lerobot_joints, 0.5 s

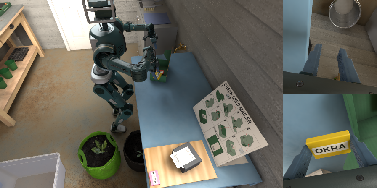R joints 108 47 -108 130 76 -86 107, 403 -186 122, 34 -16 -93, 40 92 -1, 69. L joints 32 57 -30 124 55 -98 51, 429 295 62, 31 3 -95, -13 99 -1, 30. Torso joints 389. Base. Camera 273 -1117 975, 1 65 -76, 100 -1 0
{"right_j1.pos": 108.4, "right_j2.pos": 46.7, "right_j3.pos": -107.5, "right_j4.pos": 130.5, "right_j5.pos": 75.7, "right_j6.pos": -85.6, "right_j7.pos": 107.5, "right_grip.pos": 63, "left_j1.pos": 32.1, "left_j2.pos": 57.4, "left_j3.pos": -30.0, "left_j4.pos": 123.6, "left_j5.pos": 55.4, "left_j6.pos": -98.3, "left_j7.pos": 50.9, "left_grip.pos": 27, "t1.pos": 389.1, "forward.pos": 0.0, "left.pos": 0.0, "turn_left.pos": 0.0}

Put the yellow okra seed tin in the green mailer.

{"right_j1.pos": 103.3, "right_j2.pos": 21.7, "right_j3.pos": -104.3, "right_j4.pos": 114.2, "right_j5.pos": 76.4, "right_j6.pos": -82.8, "right_j7.pos": 107.6, "right_grip.pos": 54, "left_j1.pos": 32.1, "left_j2.pos": 57.4, "left_j3.pos": -30.1, "left_j4.pos": 123.6, "left_j5.pos": 55.4, "left_j6.pos": -98.3, "left_j7.pos": 51.0, "left_grip.pos": 27, "t1.pos": 389.4, "forward.pos": 0.0, "left.pos": -0.2, "turn_left.pos": 0.0}
